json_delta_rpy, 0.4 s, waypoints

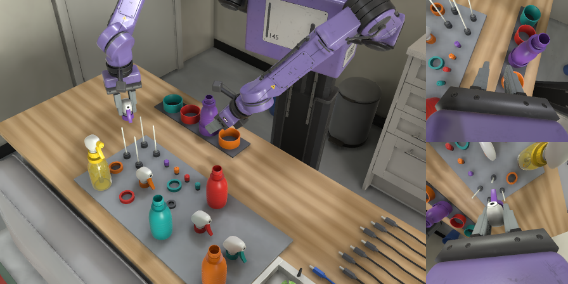R 596 -285 199, 0 0 -100, 81 -59 0, 28. L 442 -85 121, -2 -64 -77, -100 3 0, 34. Base. Camera 1284 444 945, -63 -40 -67, -54 84 0

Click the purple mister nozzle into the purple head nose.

{"right": {"position": {"x": 0.5, "y": -0.1, "z": -0.3}, "rotation": {"roll": 0.0, "pitch": 0.1, "yaw": 0.0}, "grip": 0.00}, "left": {"position": {"x": 131.9, "y": -85.5, "z": -59.0}, "rotation": {"roll": -0.4, "pitch": 0.1, "yaw": 11.1}}}
